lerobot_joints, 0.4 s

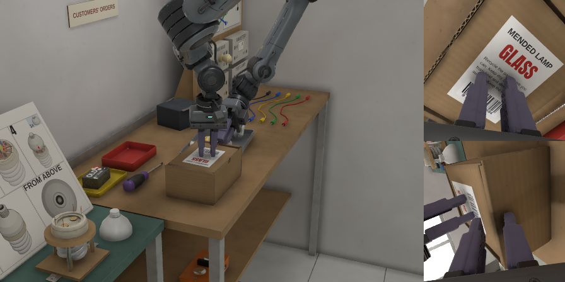R joints 55 31 -129 59 15 44 -39, 415 -124 95, -7 86 -50, 4 -50 -86, 25. L joints 51 3 -93 64 -63 -34 87, 408 -26 101, 5 -1 -100, 83 56 4, 20. Torso joints 740. Base. Camera -236 1160 661, 44 -82 -37, -88 -47 0
{"right_j1.pos": 55.0, "right_j2.pos": 31.0, "right_j3.pos": -129.2, "right_j4.pos": 59.2, "right_j5.pos": 15.5, "right_j6.pos": 44.0, "right_j7.pos": -39.0, "right_grip.pos": 26, "left_j1.pos": 51.3, "left_j2.pos": 3.2, "left_j3.pos": -92.8, "left_j4.pos": 63.5, "left_j5.pos": -63.2, "left_j6.pos": -33.6, "left_j7.pos": 87.1, "left_grip.pos": 21, "t1.pos": 740.3, "forward.pos": 0.0, "left.pos": 0.0, "turn_left.pos": 0.0}

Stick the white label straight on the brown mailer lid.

{"right_j1.pos": 54.9, "right_j2.pos": 30.7, "right_j3.pos": -128.9, "right_j4.pos": 59.1, "right_j5.pos": 15.6, "right_j6.pos": 44.1, "right_j7.pos": -38.8, "right_grip.pos": 26, "left_j1.pos": 51.9, "left_j2.pos": -0.8, "left_j3.pos": -91.0, "left_j4.pos": 60.9, "left_j5.pos": -65.1, "left_j6.pos": -34.3, "left_j7.pos": 88.5, "left_grip.pos": 53, "t1.pos": 740.1, "forward.pos": 0.0, "left.pos": 0.1, "turn_left.pos": 0.0}
